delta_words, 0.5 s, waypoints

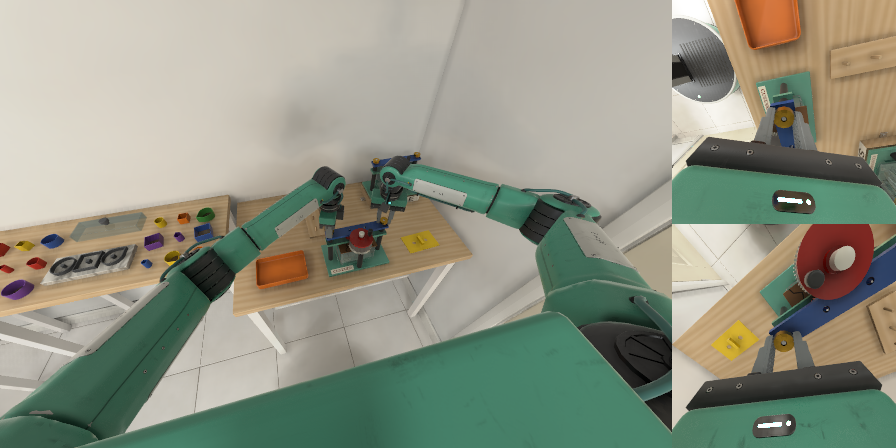R 172 596 543, 0 100 0, -98 0 19, 27. L -21 596 492, -1 100 0, 13 0 99, 27. Base. Camera 1586, 0 75 66, 100 0 0

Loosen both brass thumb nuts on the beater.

R left 1 near 1 ccw 31 close 26 L right 1 up 1 near 1 tipaway 1 ccw 31 close 27 B500500500
